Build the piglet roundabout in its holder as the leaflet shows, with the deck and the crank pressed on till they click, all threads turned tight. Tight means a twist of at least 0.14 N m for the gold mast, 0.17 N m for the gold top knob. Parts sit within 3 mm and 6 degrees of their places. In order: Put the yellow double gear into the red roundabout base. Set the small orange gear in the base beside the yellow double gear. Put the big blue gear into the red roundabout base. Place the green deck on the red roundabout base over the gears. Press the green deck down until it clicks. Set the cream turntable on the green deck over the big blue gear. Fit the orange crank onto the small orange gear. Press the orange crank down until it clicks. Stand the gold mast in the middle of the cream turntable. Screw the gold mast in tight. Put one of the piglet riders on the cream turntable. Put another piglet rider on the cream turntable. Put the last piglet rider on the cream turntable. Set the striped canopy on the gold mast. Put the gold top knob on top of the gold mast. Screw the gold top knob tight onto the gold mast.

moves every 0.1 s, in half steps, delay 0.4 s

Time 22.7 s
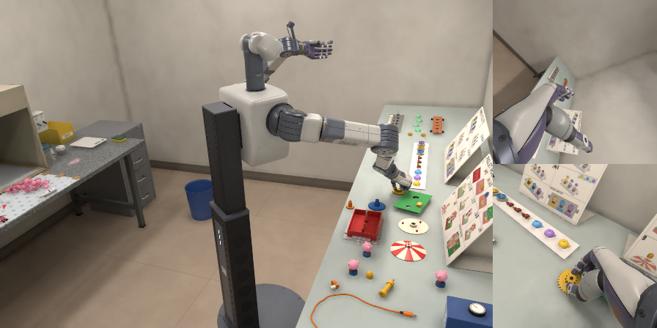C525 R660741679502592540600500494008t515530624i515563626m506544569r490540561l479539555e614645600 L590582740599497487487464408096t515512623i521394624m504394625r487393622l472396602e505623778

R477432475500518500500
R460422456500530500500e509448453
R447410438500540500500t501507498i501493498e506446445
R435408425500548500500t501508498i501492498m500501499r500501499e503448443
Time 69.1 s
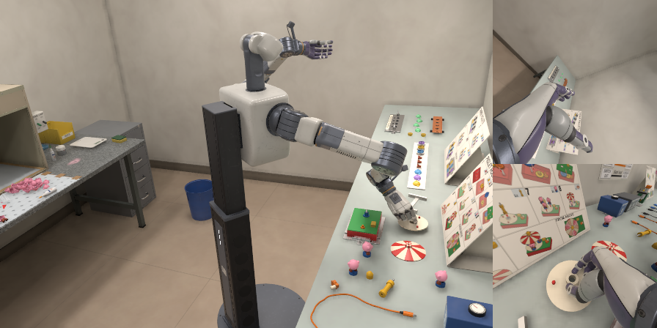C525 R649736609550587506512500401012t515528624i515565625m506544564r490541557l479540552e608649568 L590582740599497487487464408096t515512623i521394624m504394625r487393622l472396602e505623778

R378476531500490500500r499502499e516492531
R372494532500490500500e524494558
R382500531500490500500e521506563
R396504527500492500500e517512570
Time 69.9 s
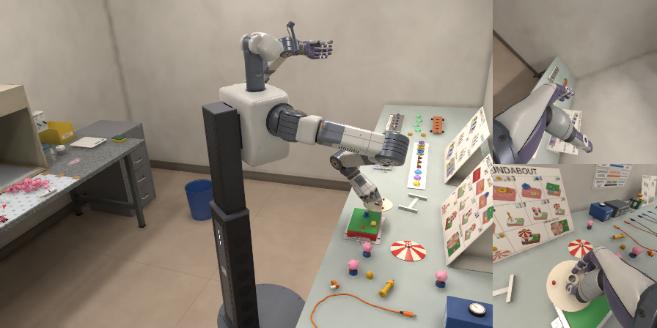C525 R614719618549586512524500403012t515528624i515565625m506545563r490543556l478541551e611642570 L590582740599497487487464408096t515512623i521394624m504394625r487393622l472396602e505623777

R497510501
hold
hold
Rt502511497
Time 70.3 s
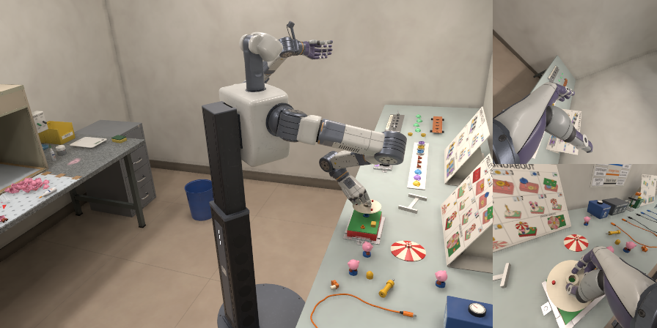C525 R606722620548587513526500403012t515528624i515565625m506545563r490543556l478541551e613645579 L590582740599497487487464408096t515512623i521394624m504394625r487393622l472396602e505623777

hold
hold
R501506498501504498500
R500512496503506499500
R500516496503506499500
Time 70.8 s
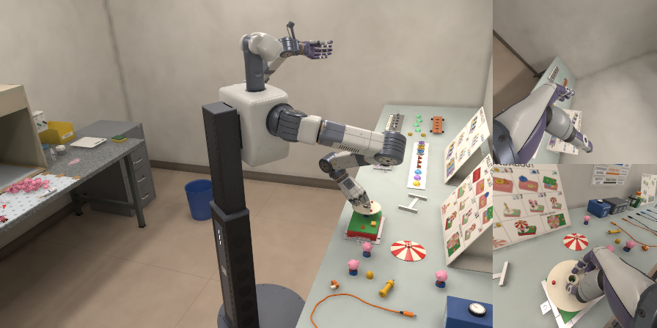C525 R605722620548587513526500403012t515528624i515565625m506545563r490543556l478541551e613645579 L590582740599497487487464408096t515512623i521394624m504394625r487393622l472396602e505623777

R501516498
R500522500
R500528500
R500532500
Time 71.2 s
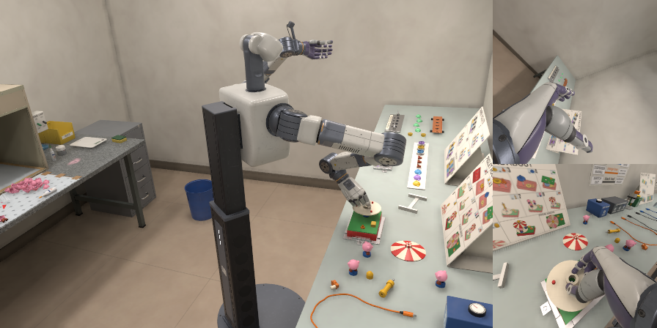C525 R606723620549586513524500403012t515528624i515565625m506545563r490543556l478541551e612646579 L590582740599497487487464408096t515512623i521394624m504394625r487393622l472396602e505623777

R500530500
R500522500
Rt502508498i501492498
Rt500503499i500497499
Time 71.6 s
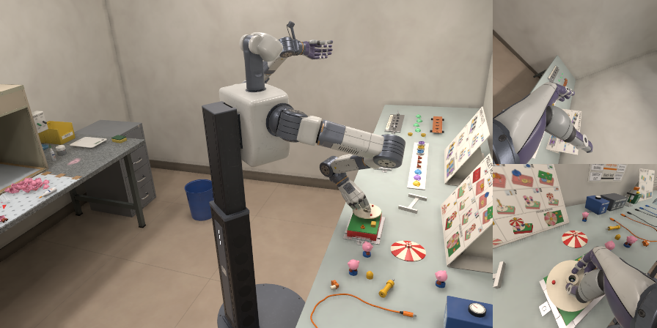C525 R606728619549586513523501403012t515528624i515565625m506545563r490543556l478541551e612648580 L590582740599497487487464408096t515512623i521394624m504394625r487393622l472396602e505623777

Rt500499500i500501500
Rt500497500i500503500
Rt500495500i500505500
Rt500493500i500507500m500499505r500498504l500500503
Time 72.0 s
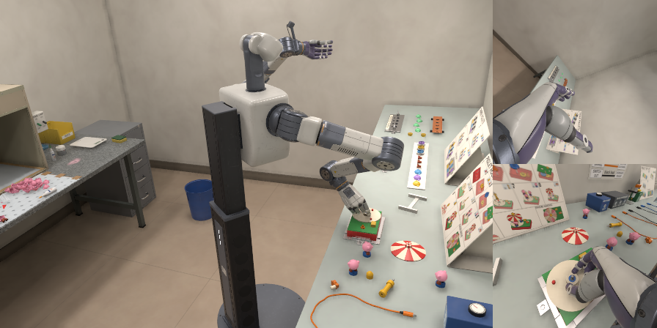C525 R606732619549586513523501403012t515528624i515565625m506545563r490543556l478541551e611651581 L590582740599497487487464408096t515512623i521394624m504394625r487393622l472396602e505623777

Rt500495500m500499506r500499504l500499503
Rm500500506r500498507l501498506
Rm500500506r500500504
Rm500499505r500500503l500500503
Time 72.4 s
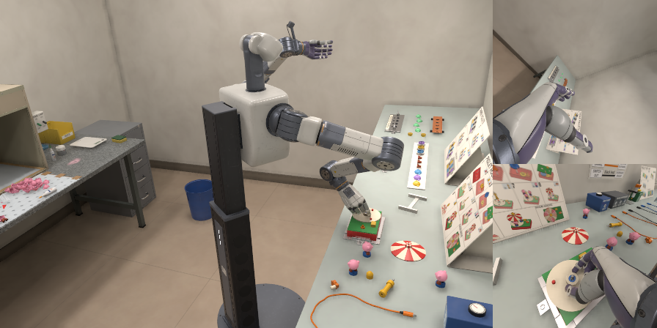C525 R606732619549586513523501403017t515525624i515568625m506545563r490543556l478541551e611651581 L590582740599497487487464408096t515512623i521394624m504394625r487393622l472396602e505623777

Rr500500502l500500502
Rm500500502r500500502
hold
Rr500500501l501500501
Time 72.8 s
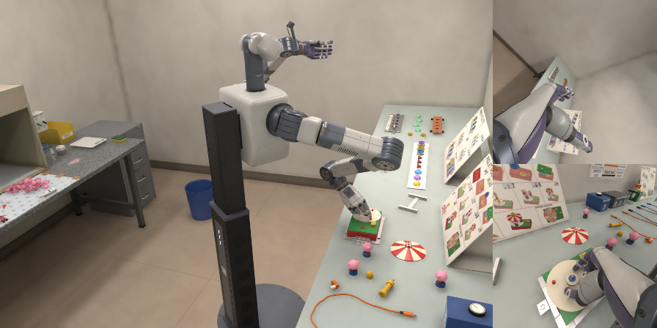C525 R606732619549586513523501403024t515520624i515574625m506544570r490541562l478539557e611651581 L590582740599497487487464408096t515512623i521394624m504394625r487393622l472396602e505623777

R498488499r500499501
R496468500
R492452494498506504500t500496500i500504500
R483448480500516509500
R475458462501534516500e502464470
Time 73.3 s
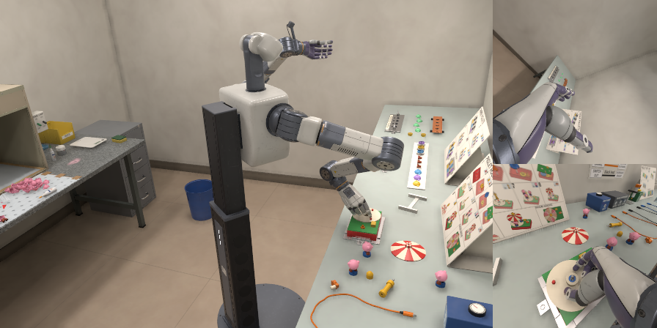C525 R606732619549586513523501403024t515520624i515574625m506544574r490541565l479539559e611651581 L590582740599497487487464408096t515512623i521394624m504394625r487393622l472396602e505623777

R464476443504552522500e496466455
R459492431503564529500
R454502424506570532500
R456506420507572533500
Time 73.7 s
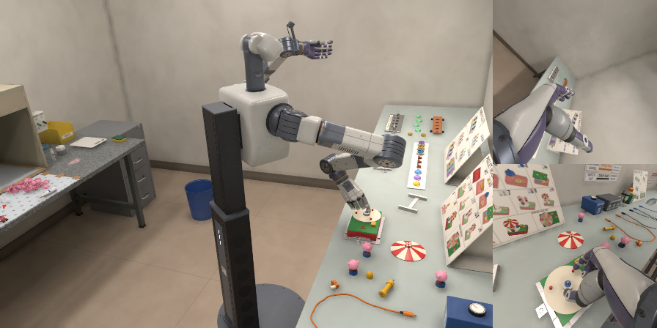C525 R603723617547588510517502401029t515517624i515577625m506544574r490540566l479539560e612647578 L590582740599497487487464408096t515512623i521394624m504394625r487393622l472396602e505623777

R455506418511572531500
R456506416514572530500
R453506417518572530500
R455506418520570526500
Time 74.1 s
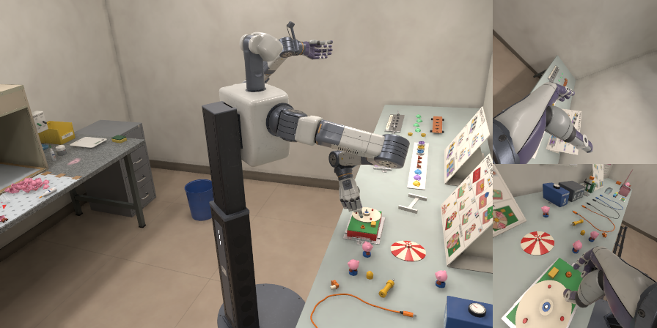C525 R595722604531595496476504403030t515516624i515578625m506544574r490540566l479539560e610642566 L590582740599497487487464408096t515512623i521394624m504394625r487393622l472396602e505623777

R454506415524570524500
R453506412526570520500
R452508414529570518500
R451508413529572513500
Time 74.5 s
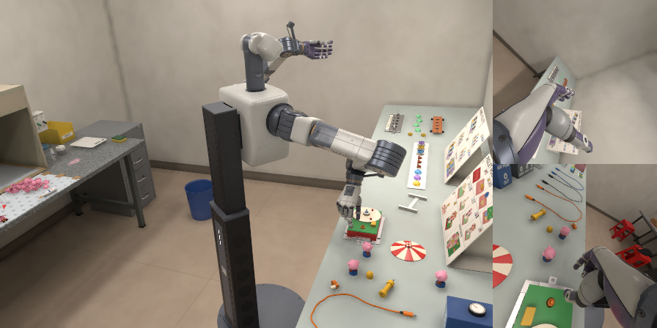C525 R585723587508600497430504429030t515516624i515578625m506544574r490540566l479539560e594636539 L590582740599497487487464408096t515512623i521394624m504394625r487393622l472396602e505623777

R451508413531572510500
R449506412531572505500
R448506414533570502500e368448463
R445508415533570497500
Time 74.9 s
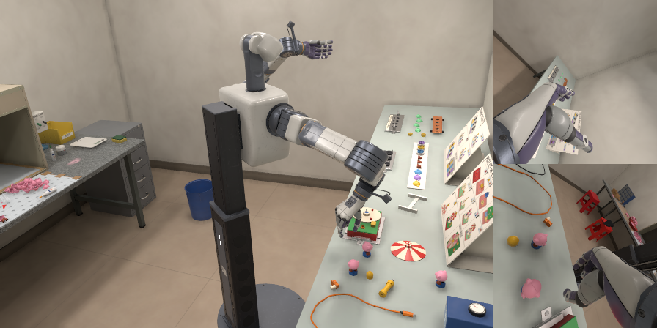C525 R577725573499599512407503463030t515516624i515578625m506544574r490540566l479539560e577629524 L590582740599497487486464408096t515512623i521394624m504394625r487393622l472396602e505623777

R445508415532570494500
R445508415530570491500e371486491
R443508414530570486500e363506498
R443510418529570484500e351526508
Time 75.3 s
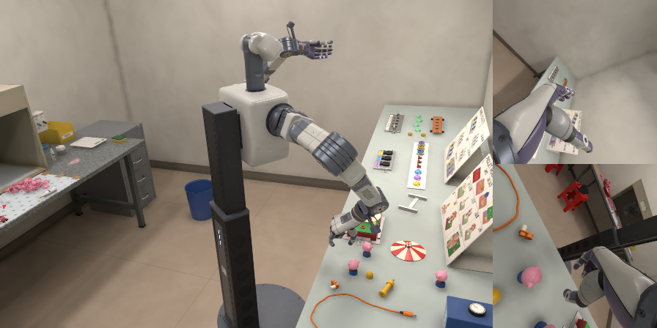C525 R567726558506595531400503509030t515516624i515578625m506544574r490540566l479539560e553617513 L590582740599497487487464408096t515512623i521394624m504394625r487393622l472396602e505623777

R441510419526570480500
R443512423525570479500
R446514427523568478500
R456522441518556482500
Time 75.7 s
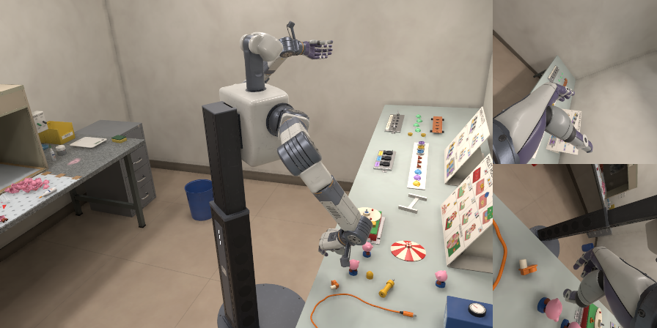C525 R558727542529586541415503553030t515516624i515578625m506544574r490540566l479539560e528614511 L590582740599497487487464408096t515512623i521394624m504394625r487393622l472396602e505623777

R473528465513534489500
R489528487505514496500
R497520496e490528506
R501510498
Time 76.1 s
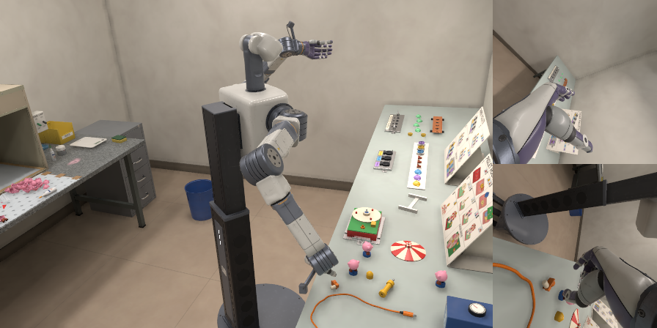C525 R548729527558574534448501585030t515516624i515578625m506544574r490540566l479539560e502622516 L590582740599497487487464408096t515512623i521394624m504394625r487393622l472396602e505623777

R501504498
hold
hold
hold
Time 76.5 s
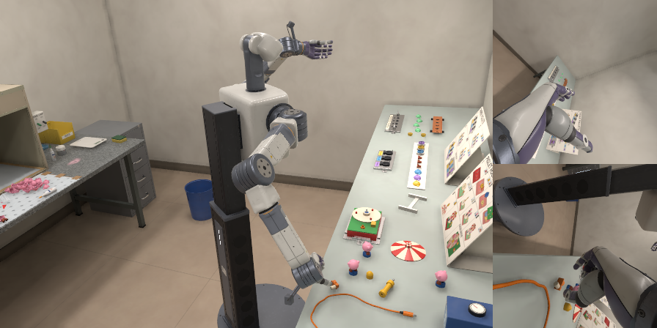C525 R546733524564571531457499590030t515516624i515578625m506544574r490540566l479539560e495631519 L590582740599497487487464408096t515512623i521394624m504394625r487393622l472396602e505623777

hold
R512510504
R521520507500502500500e501532503
R530530511e502542505
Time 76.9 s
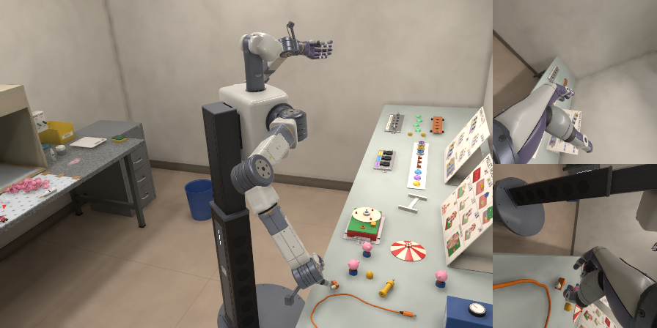C525 R546733524563571531457500590030t515516624i515578625m506544574r490540566l479539560e495632519 L590582740599497487487464408096t515512623i521394624m504394625r487393622l472396602e505623777

R528530510e498544508
R526528511e503540506
R524526510e501536507
R520522508e503530506
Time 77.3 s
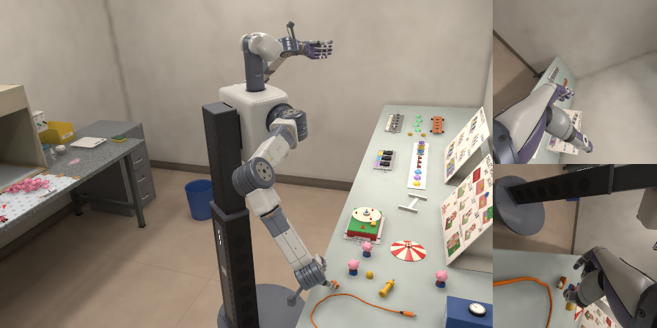C525 R549736525564571530457500590030t515516624i515578625m506544574r490540566l479539560e496634519 L590582740599497487487464408096t515512623i521394624m504394625r487393622l472396602e505623777

R519520508e504526505
Re503516504
R505506503
hold
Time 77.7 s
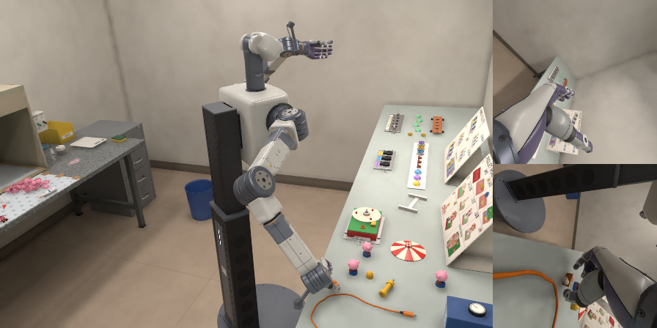C525 R553741527564571530457500590030t515516624i515578625m506544574r490540566l479539560e496641521 L590582740599497487487464408096t515512623i521394624m504394625r487393622l472396602e505623777

Rt500506500i500495500
hold
Ri500495500
Rt500504500i500495500
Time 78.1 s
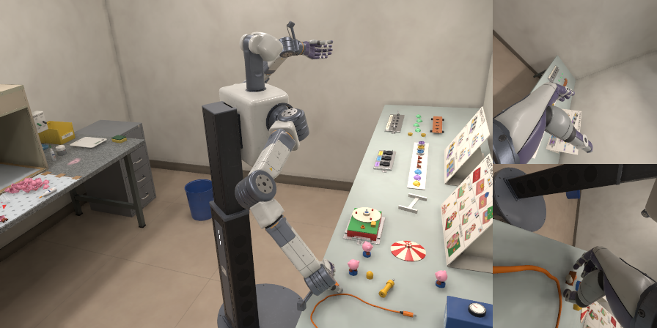C525 R556743528564571530457500590030t515516624i515578625m506544574r490540566l479539560e496645521 L590582740599497487487464408096t515512623i521394624m504394625r487393622l472396602e505623777

hold
Rt500503500i500495500
Rt500503500i500495500
Rt500503500i500495500
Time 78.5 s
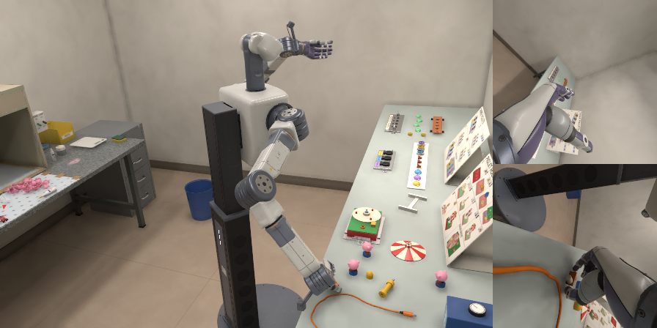C525 R555743528564571530457500591021t515522624i515573625m506544574r490540566l479539560e496645521 L590582740599497487487464408096t515512623i521394624m504394625r487393622l472396602e505623777

Rt500501500i500498500
Rt500506499i500494498m500500498r500500499l500500498
Rt501508498i501492497m500500497r500500497
Ri501493498m500500497l501500497
Rt501510498i501492498m500500497r500500497
Rm500500497r500500497l501501498
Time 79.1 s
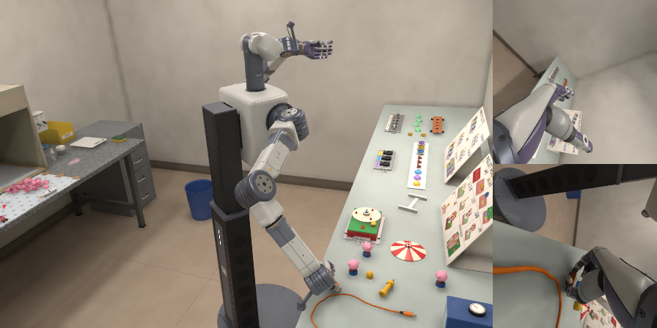C525 R555743528564571530457500591017t515524624i515568626m506544574r490540566l479539560e496645521 L590582740599497487487464408096t515512623i521394624m504394625r487393622l472396602e505623777

Rt500509498m500500497l500500498
Rm500500497r500500497l500500498
R502490501
R501470503m500500497r500501497l500501498
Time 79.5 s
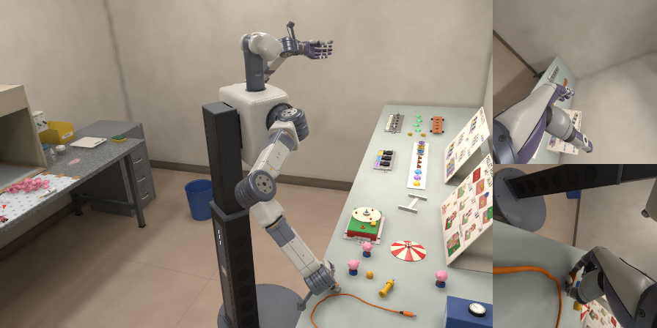C525 R555743528564571530457500591015t515525624i515567625m507544571r490540563l479539557e496645521 L590582740599497487487464408096t515512623i521394624m504394625r487393622l472396602e505623777

R509452514495506509500t501507499i501493499m500500497l500501498e505432482
R521444533491512522500t501504499i501495499m500501498r500501499e530394468
R539440559487520538500m500500501r500501501l500500501e563368458
R551440579485528551500t500504499i500495499m500500502e594366463
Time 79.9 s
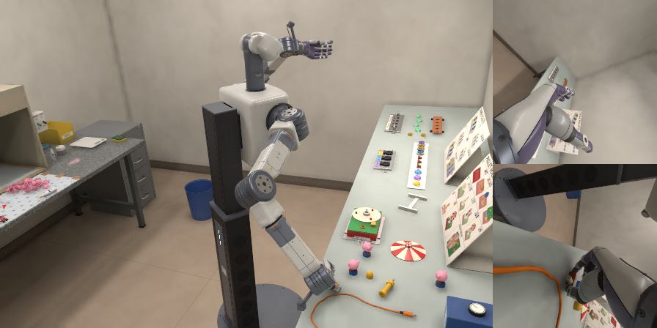C525 R556743528564571530457500591015t515525624i515567625m507544567r490540559l479540554e496645521 L590582740599497487487464408096t515512623i521394624m504394625r487393622l472396602e505623777

R560446592483532559500i500496499m500500503r500500502e620376470
R565456600485534562500
R569470601487534563500t500506499i501494499m500500501
R569486601492534563500t500507499m500500499r500501499
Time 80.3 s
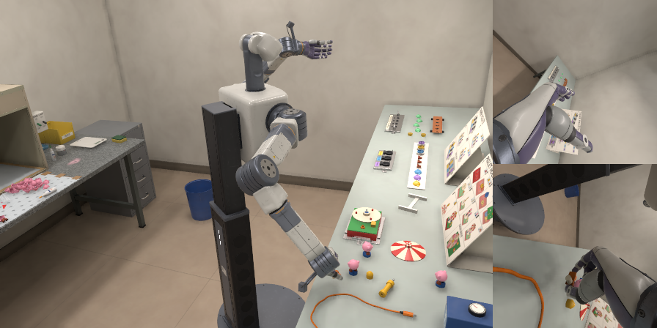C525 R559734533556580522464500593016t515525624i515567625m507544565r490541558l478541553e501628517 L590581740599497487487464408096t515512623i521394624m504394625r487393622l472396602e505623777

R571496605495536565500t501508499i501493499l501500499
R570500607500536565500m500500498r500501498
R570500607504536565500i501492498l500501499
R571502602507536565500m500501498l500501499
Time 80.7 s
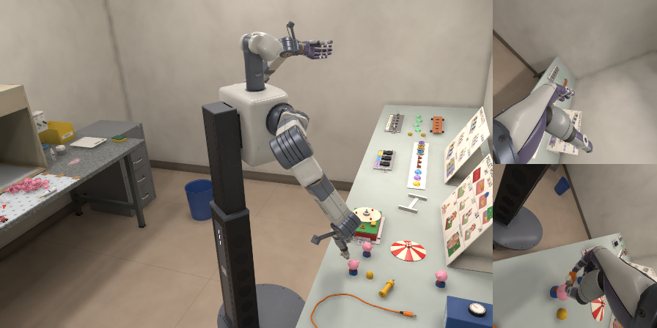C525 R569725550523597504484499599016t515525624i515567625m507544567r490541560l478541554e528608512 L590582740599497487487464408096t515512623i521394624m504394625r487393622l472396602e505623777

R572502599510536564500t500505499i501494499m500500499
R569504597512534563500t500504499i500496499m500500501r500500501l500499501
R565504591514532559500m500499502
R555508576514528550500m500500503r500499502l500499502
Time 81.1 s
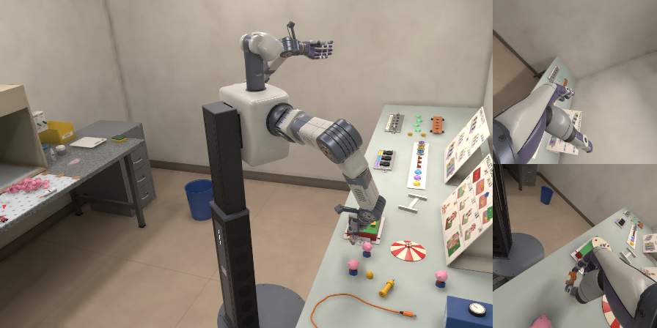C525 R581725569482598503507499600015t515526624i515567626m507544565r490542558l479541553e558610516 L590582740599497487487464408096t515512623i521394624m504394625r487393622l472396602e505623777

R541512555511520535500
R521520533506512519500
R508520515503506508500
R503514504
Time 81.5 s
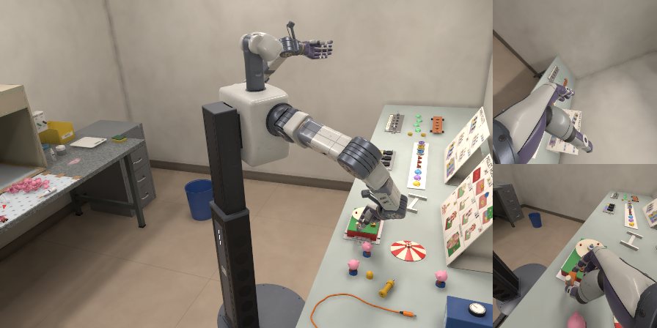C525 R592725588446582517529499596016t515525624i515567625m507544566r490542558l478541553e573627521 L590582740599497487487464408096t515512623i521394624m504394625r487393622l472396602e505623777

R502508501
R500504500500500500500
hold
hold
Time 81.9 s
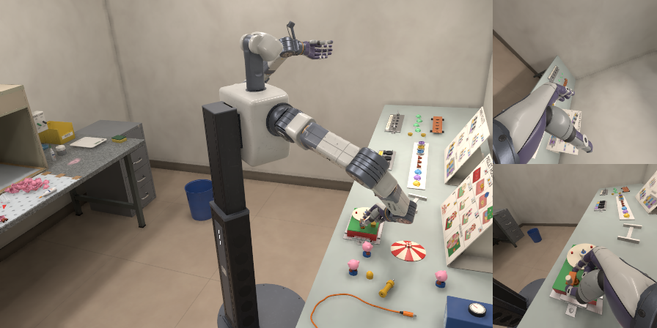C525 R597728596435571527538500592016t515525624i515567625m507544567r490541560l478540554e579636526 L590582740599497487487464408096t515512623i521394624m504394625r487393622l472396602e505623777

hold
hold
R504504500500502504500
R506510501501504507500
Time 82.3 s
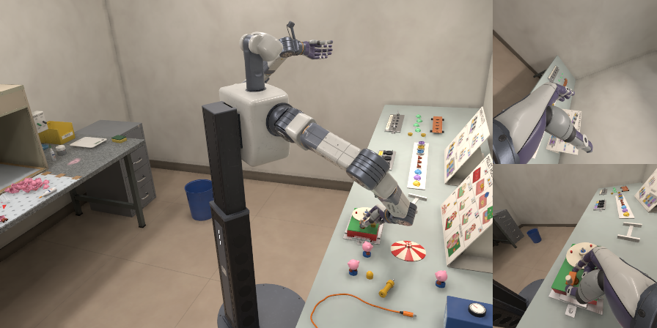C525 R597729596435571528539500592016t515525624i515567625m507544567r490541560l478540554e579637526 L590582740599497487487464408096t515512623i521394624m504394625r487393622l472396602e505623777

R505512503
R502514501
R500514500499500502500
R498514499
hold
R500504500
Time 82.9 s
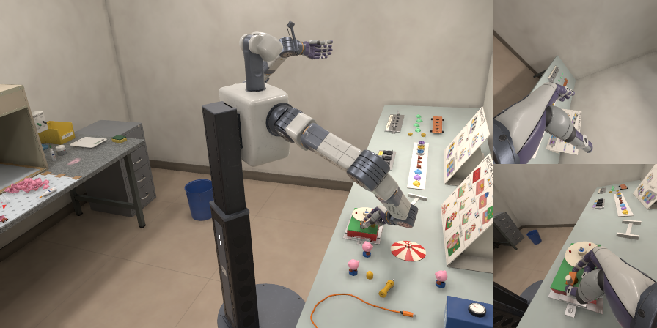C525 R598730597433568529540501591016t515525624i515567625m507544567r490541560l478540554e580639527 L590582740599497487487464408096t515512623i521394624m504394625r487393622l472396602e505623777

Rt500505499i501495499
Rt500506499i501494499
R498502499500500500500t500507499i501493499m499500499
Ri501492498r500501499l501501499
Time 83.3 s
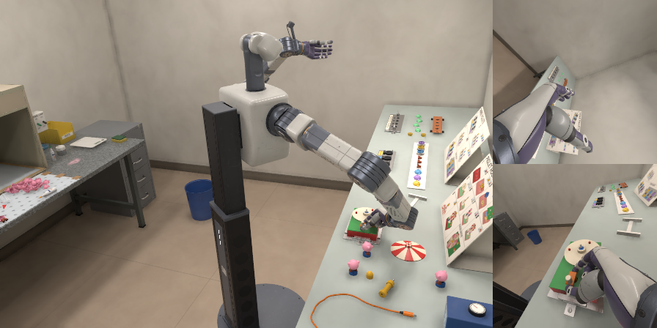C525 R598732597433568529540501591016t515525624i515567625m507544567r490541560l478540554e581640528 L590582740599497487487464408096t515512623i521394624m504394625r487393622l472396602e505623777

Rt500508498i501491498m500500498r500501498l500501498
Rt501504499i501496499m500500499r500500499l500500499
Rt501500500i500501500m500500501r500499501l500499501
Rt500498500i500503500
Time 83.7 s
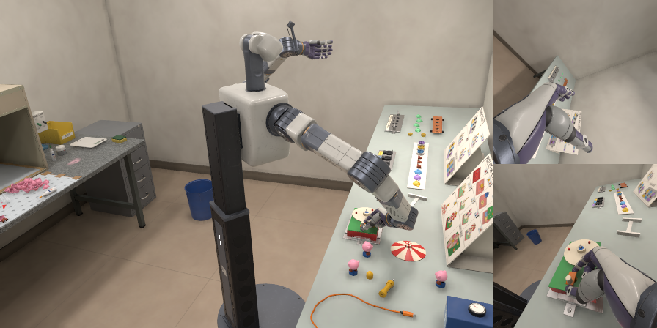C525 R598732597433569529540501591015t514525624i515567626m506544567r490541560l478540554e581640528 L590582740599497487487464408096t515512623i521394624m504394625r487393622l472396602e505623777

R499502502t500496500i500504500
R499502502t500493500i500507500m500500502r500500502l500500502
Rt500496500m500500502r500499503l500499503
Ri500503500m500499505r500498504l501499504
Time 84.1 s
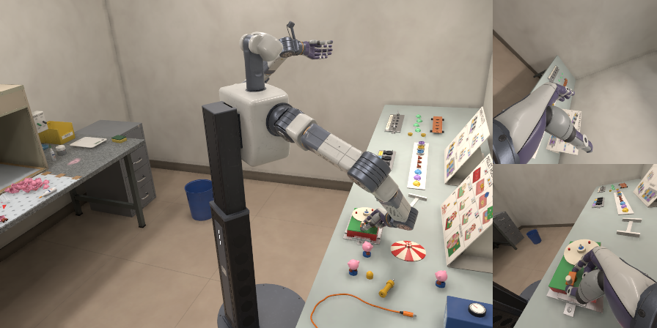C525 R598732597433569529540501591016t515525624i515568625m506544566r490541559l478540553e581640528 L590582740599497487487464408096t515512623i521394624m504394625r487393622l472396602e505623777

Rm500499505r500499505
Rm500500504r500500505
Rr499501505l500500501
Rr499502504l500500501
